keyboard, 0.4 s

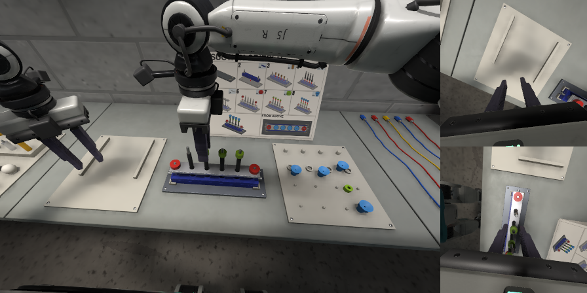R -40 307 268, 0 100 0, 7 0 100, 34. L -357 346 268, 0 100 0, 85 0 52, 38. Base. Head 3 47. Camera 445, 0 74 68, 100 0 0

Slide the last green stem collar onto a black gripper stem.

R> d1 r22
